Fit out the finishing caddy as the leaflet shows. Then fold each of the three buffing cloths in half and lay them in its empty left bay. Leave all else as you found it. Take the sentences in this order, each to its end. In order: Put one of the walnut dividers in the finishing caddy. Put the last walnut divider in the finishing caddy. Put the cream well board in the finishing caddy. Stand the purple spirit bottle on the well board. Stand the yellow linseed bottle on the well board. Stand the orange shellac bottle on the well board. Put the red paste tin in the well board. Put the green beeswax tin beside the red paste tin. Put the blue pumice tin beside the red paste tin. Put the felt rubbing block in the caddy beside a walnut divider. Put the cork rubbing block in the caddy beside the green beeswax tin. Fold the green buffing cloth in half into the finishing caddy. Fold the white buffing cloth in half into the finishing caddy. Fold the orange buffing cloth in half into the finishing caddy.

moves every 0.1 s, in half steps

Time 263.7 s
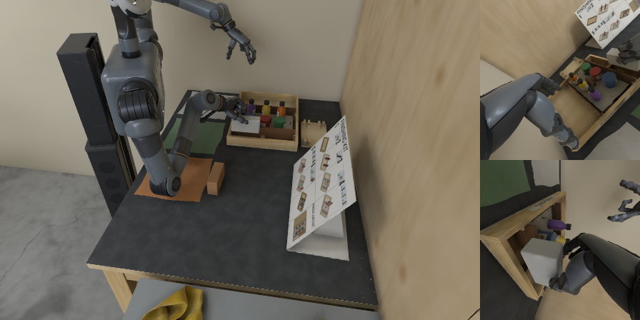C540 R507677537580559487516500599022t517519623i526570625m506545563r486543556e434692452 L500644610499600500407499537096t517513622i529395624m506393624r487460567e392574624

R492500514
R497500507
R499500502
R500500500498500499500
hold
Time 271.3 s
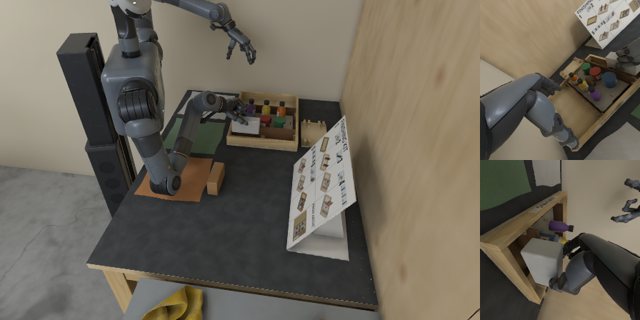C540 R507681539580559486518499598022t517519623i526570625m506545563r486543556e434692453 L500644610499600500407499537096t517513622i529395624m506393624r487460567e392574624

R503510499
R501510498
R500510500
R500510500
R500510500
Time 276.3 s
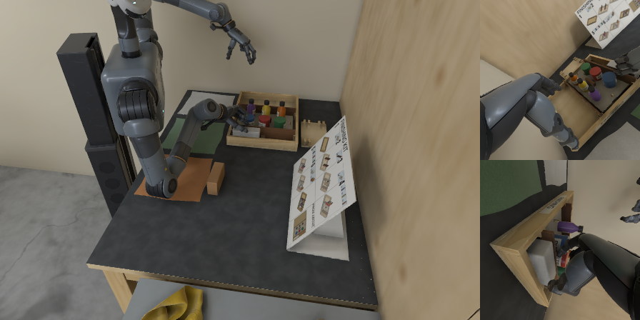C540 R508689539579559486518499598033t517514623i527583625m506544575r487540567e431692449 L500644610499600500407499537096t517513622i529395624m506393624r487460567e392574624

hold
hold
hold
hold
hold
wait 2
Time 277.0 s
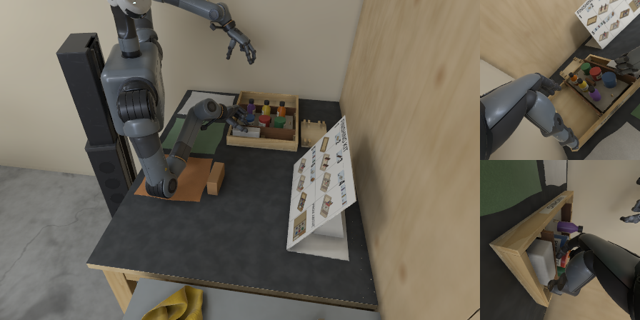C540 R508689539580559486518499598031t517514623i526578625m506544575r487540567e431692450 L500644610499600500407499537096t517513622i529395624m506393624r487460567e392574624

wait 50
R500498500t500499500i500501500 Lt500497501i500501500m500501500
R500488500t500494500i501506500 Lt500488502i499506501m500506500
R500476500 Lt500482501i499511500m500512500
R501460498t500496500 Lt500485501i499509499m500512500
R502444495 Lt500494500m500512500
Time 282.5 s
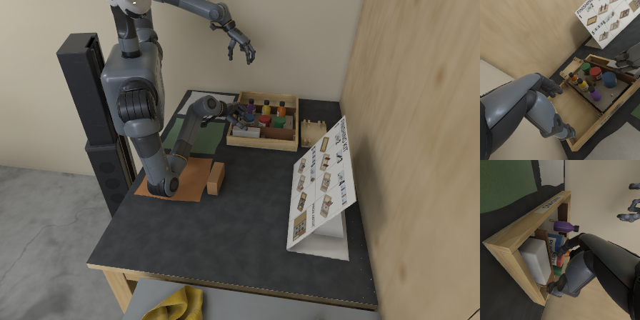C540 R508684539580559487518499598038t517509624i527584625m506544575r487540567e433692451 L500644610499600500407499537074t517497624i528408626m506404624r487460567e392574624

R509440480502506505500e529496513 Lt500497500i500501499m500505500
R517446462505510509500e541490496 Li500504500m500505500
R526460435507516514500e530492487 Lt500496500i500502500m500501500
R535474415509520519500 Lt500490500i500505500m500504500r500500498
R539480406510524522500 Lt500498500i500501500m500501500r500501500
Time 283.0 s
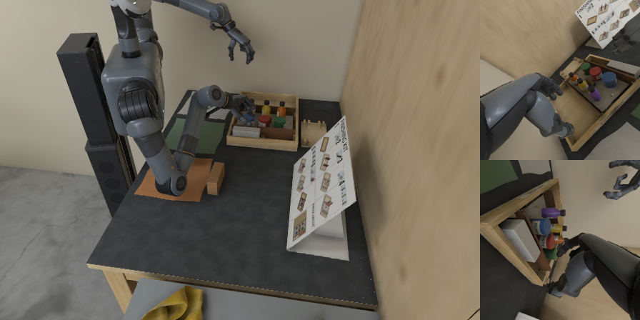C540 R513672526571568482529496596039t517509624i527584625m506544575r487540567e439691451 L500644610499600500407499537063t517491624i527412625m506411624r487459566e392574624

R540482404510524522500 Lt499502500i500501500m500502500r500500501
R539482406510524522500 Lr500500501
R537484411511522520500
R524490445506514511500 Le498512510
R508496482500506504500 Lt500501500e494524519
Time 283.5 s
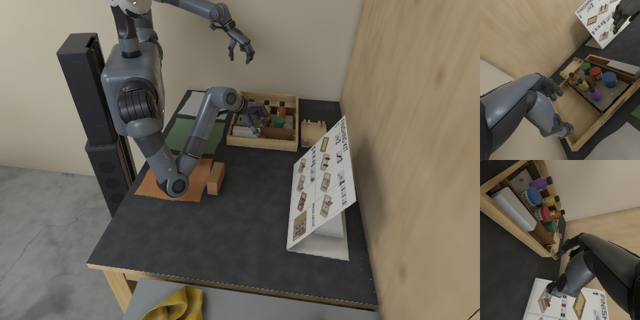C540 R522668503554581477547495588039t517509624i527584625m506544575r487540567e441691450 L500644610499600500407499537063t517493624i527413625m506413624r487460567e392575625

Le495528522
Le496526520
R505498485501504503500 L500500496
R520492445506512511500 L503502484e502514510
R529488414510520517500 L507502470500502500500
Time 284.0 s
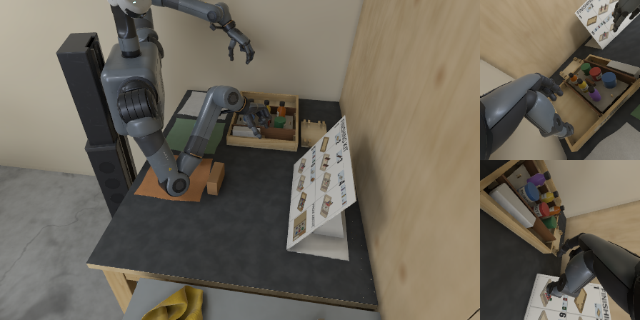C540 R524667498549584475551496586039t517509624i527584625m506544575r487540567e442690451 L500644609499600500407499537064t516493624i527413625m506413625r487460567e391581629

R528488403512524518500e523492488 L509504456
R521488402512526516500e521488472 L512506444500502500500
R515486402512526516500e517490477 L513508427500504500500
R511488402511526514500 L515510412500506500500
R505492404511526514500 L519512408500506500500
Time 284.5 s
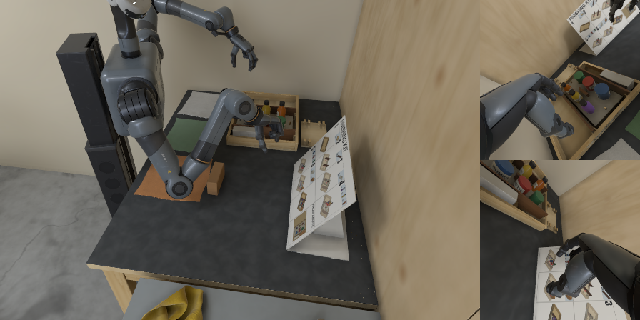C540 R529664471529593477570496571039t517509624i527584625m506544575r487540567e447688447 L504646591499600500408499540064t517493624i527413625m506413625r487460567e400593637

R499494403510526511500 L521510409
R495494404510528511500 L521510404500504500500
R487496400511530509500 L517510396501506498500e600570492
R480496397512530507500 L516510395501506498500e598558480
R475498397512528507500 L513512401
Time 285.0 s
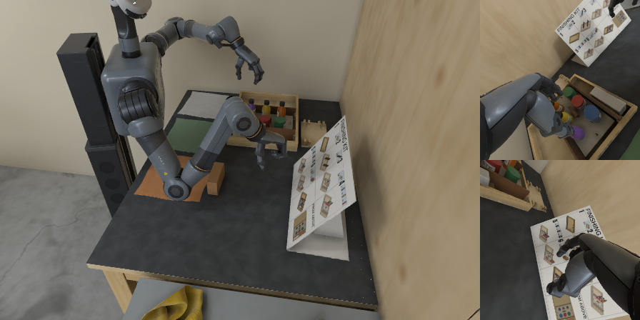C540 R526663445514597482587496550039t517509624i527584625m506544575r487540567e447687444 L509649565499600501410499544064t517493624i527413625m506413625r487460567e426621640

R471500402512528507500 L508516407500502500500
R469500403511530505500e472492450 L503518409500502500500
R469500401511530505500e454486421 L497520409
R469498403511528505500e449480418 L490520408
R470500410511526505500e451478428 L488524409500498500500
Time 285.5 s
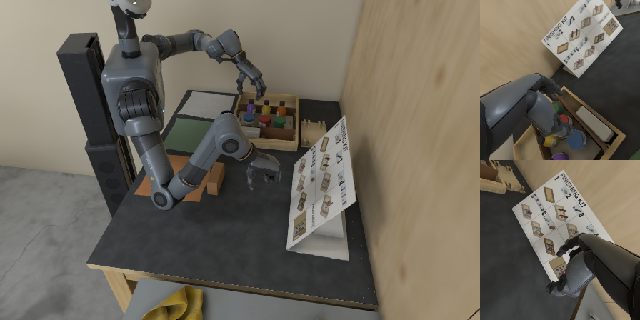C540 R518663418505599491597497524039t517509624i527584625m506544575r487540567e440684429 L510654540499600501411499545064t517493624i527413625m506413625r487460567e448630629

R476500421509524504500e452478440 L483528414500496500500
R481500435507520503500e454476445 L480530417498494499500
R483498444505518502500e456474452 L473532418498494499500
R483498453505514502500e461476461 L467534417500494500500
R486500463504510502500e469480471 L463536420501492498500
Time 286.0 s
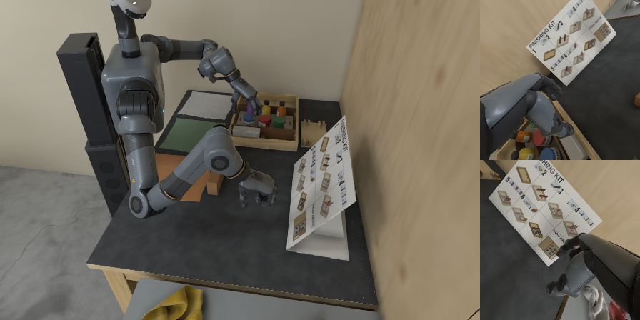C540 R513663401501600498600499506039t517509624i527584625m506544575r487540567e428678415 L504662517499600501408499540064t517493624i527413625m506413625r487460567e463636613

R491502472504508502500e477486479 L459538420501490498500
R497500483502506501500e484490486 L455540423500490500500
L453542423500490500500e534512423
R498500499 L453542423500490500500e530508422
L454540425500490500500
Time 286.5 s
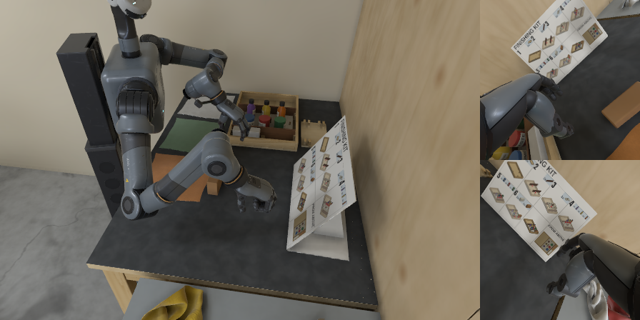C540 R511663397500600500600500502039t517509624i527584625m506544575r487540567e424676412 L492673495500600501405500531064t517493624i527413625m506413625r487460567e473640592

L457536429500490500500
L461534435498492499500
L464530443498492499500e505510434
L469526451500494500500e508490442
L473522457500494500500e507482449
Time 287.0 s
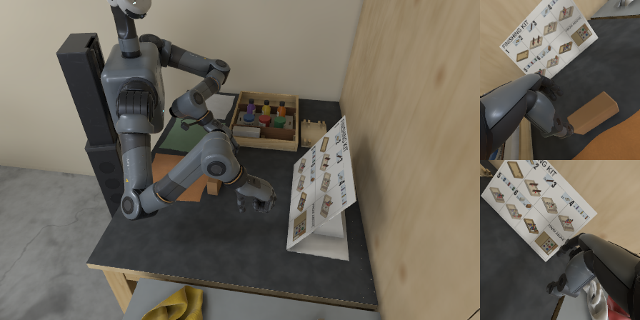C540 R511663397500600500600500502039t517509624i527584625m506544575r487540567e424676412 L483681479500600501403500523064t517493624i527413625m506413625r487460567e476643572

L479518464e503492460
L483514473499496502500e499502469
L488510482
L492506488
hold
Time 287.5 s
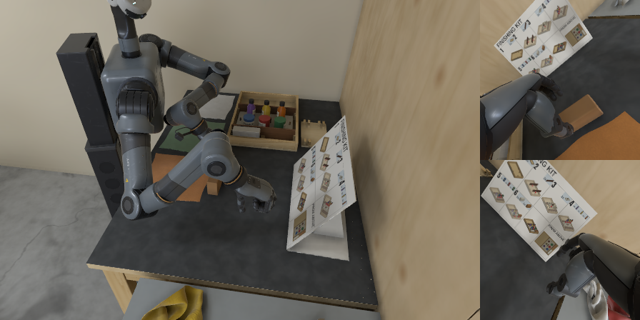C540 R511663397500600500600500502039t517509624i527584625m506544575r487540567e424676412 L478685471499600501402499520064t517493624i527413625m506413625r487460567e476642564

hold
hold
L500506500t500497500i500503500m500503500
L498514499498498499500t500495500
L497520497t500499500m500502500
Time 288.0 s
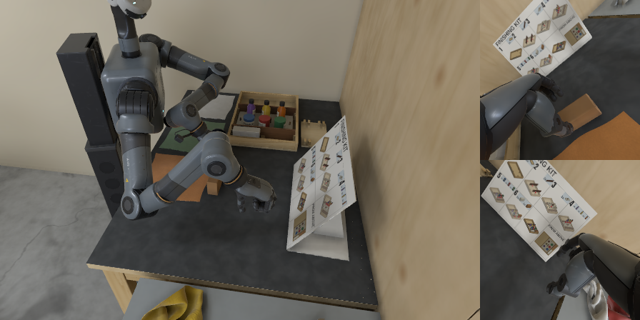C540 R511663397500600500600500502039t517509624i527584625m506544575r487540567e424676412 L478687471500600500402500520060t517491624i527415625m506415625r487460567e476643564

L496524494t500496500i500503500m500502500
L497526497499500497500t500501500i500501500m500501500
L496528498
L498524499t500501500i500499500
L500522500
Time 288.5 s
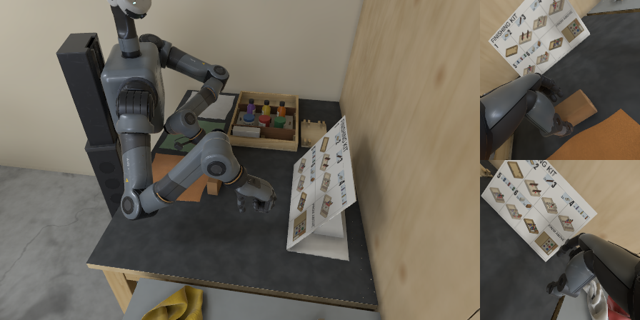C540 R511663397500600500600500502039t517509624i527584625m506544575r487540567e424676412 L477694470501600500402501519058t517491624i527417625m506416625r487460567e475646563

L500516500
L500512500
hold
hold
hold
Lt500495500i499506500m500506500
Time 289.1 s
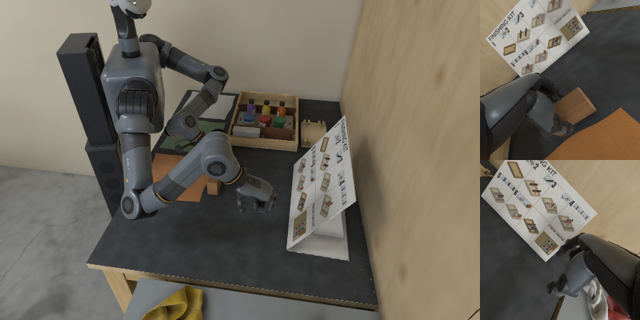C540 R511663397500600500600500502039t517509624i527584625m506544575r487540567e424676412 L477697470501600500402501519058t517490624i527416625m506417625r487460567e475647563

Lt500489500i499511500m500511500
Lt500489500i499512500m500512500
Lt500490500i500505500m500505500
Lt500497500i500504500m500504500
Lt501497499m500502499
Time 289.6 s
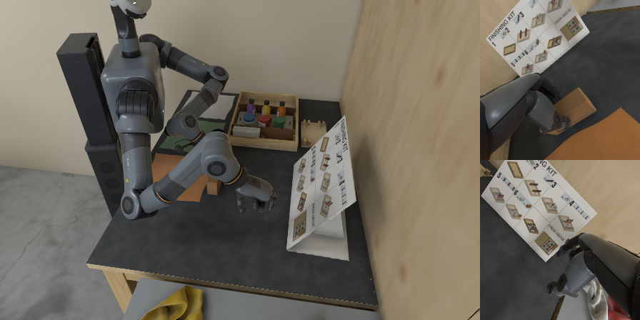C540 R511663397500600500600500502039t517509624i527584625m506544575r487540567e424676412 L477696470501600500402501519037t516481624i526427625m506427625r487460567e475647563

Lt501489498i499507499m500507498r500500497
Lt502480495i499510498m500510497
Lt502479495m500510497r500500497
Lt502477494i499512497m500512496r500500497
Lt502479495m500512497r500500497
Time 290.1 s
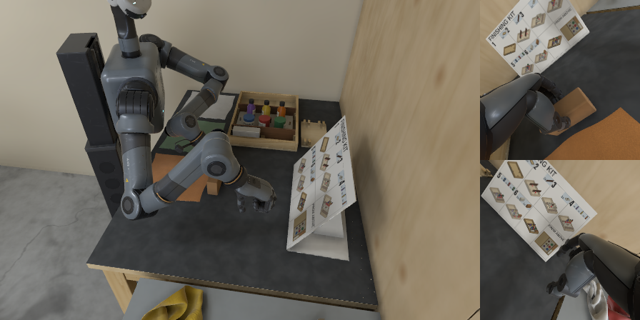C540 R511663397500600500600500502039t517509624i527584625m506544575r487540567e424676412 L477697470501600500402501519035t517479623i526428625m506428624r487460562e475647563

Lr500500497
Lt501480495i499511498m500511497r500500497
L500494500t501481496i499510498m500510497
L500486500t501483496i499509498m500509497r500499497
L502474501
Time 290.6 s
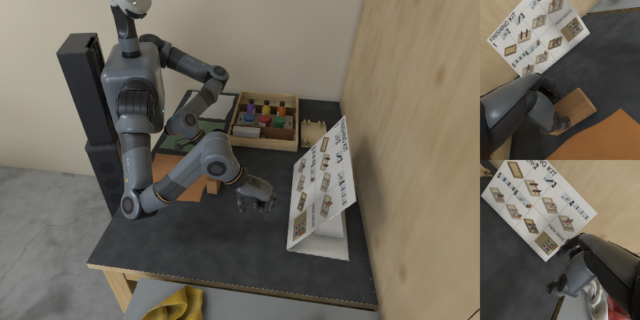C540 R511663397500600500600500502039t517509624i527584625m506544575r487540567e424676412 L477695469501600500402501519035t516480623i526429625m506429625r487459558e475646563

L504462500t501484497m500508498
L508454501500502500500t501485497i499508499r500499499e509478504
L515452506500508500500
L525458513500514500500r500499499
L536470522500520500500
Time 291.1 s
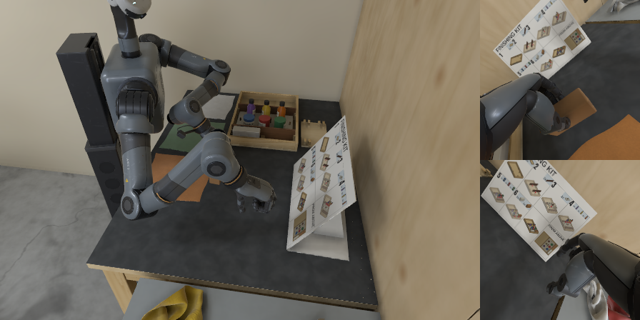C540 R511663397500600500600500502039t517509624i527584625m506544575r487540567e424676412 L482683471501600499404501527035t516480623i526429625m506428625r486458556e477641566

L541482527500526500500t502486498i500507499m500507498
L544486528500528500500t501487498
L545486527500528500500t501488498i500506498
L547486527500528500500t501489498m500506498
L544488528499528502500e497474556
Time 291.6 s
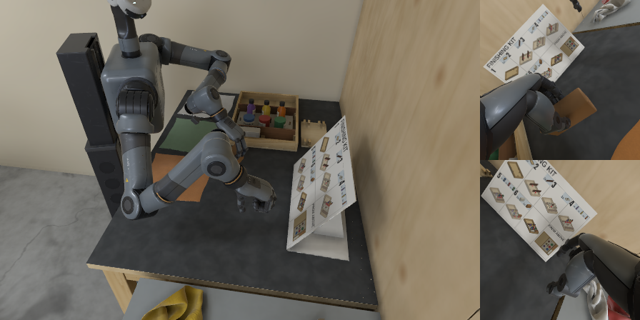C540 R511663397500600500600500502039t517509624i527584625m506544575r487540567e424676412 L494680479501600500414501551035t516481624i526429625m506429625r486457556e477637582

L544486528499528502500t501487498e495476550
L546486529500528500500t502484497i499507499m500508498e493480545
L545488531500528500500t502482496i499508498e491480544
L545490533500528500500
L544492535500528500500
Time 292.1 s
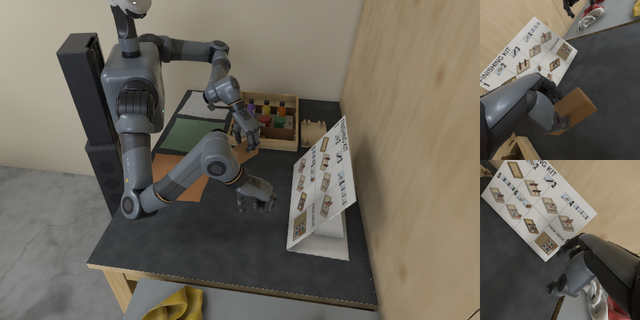C540 R511663397500600500600500502039t517509624i527584625m506544575r487540567e424676412 L506677488500600500431500572035t517480623i526429624m506429625r486457556e475630594

L543492536500528500500t501484497m500509497
L542492538500528500500
L543494541500528500500
L540496542500528500500
L540498544500528500500t502482496
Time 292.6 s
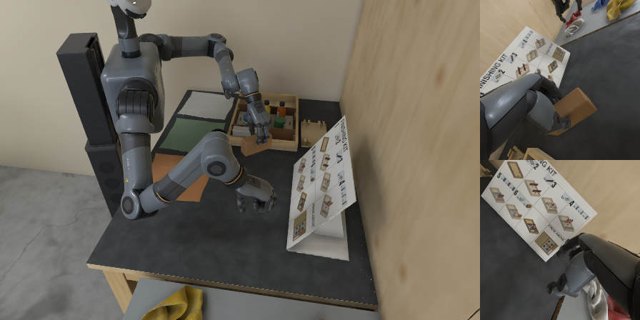C540 R511663397500600500600500502039t517509624i527584625m506544575r487540567e424676412 L517676498500600500452500588035t516480624i526429624m506429625r486457556e472625603

L541498546501528498500
L540500548501528498500
L539502550500528500500
L538502552500530500500
L538504552500530500500
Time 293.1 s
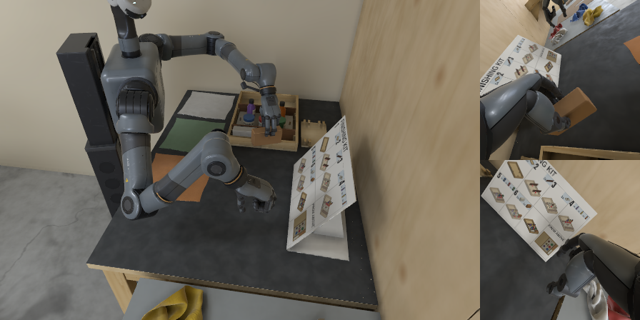C540 R511663397500600500600500502039t517509624i527584625m506544575r487540567e424676412 L527676511500600500475500597035t517480623i526429624m506429625r486457556e470624607

L536504551500528500500
L537502549501528498500
L536502547503526499500
L533502543503524499500e509498484
L527502538500522500500e509498484
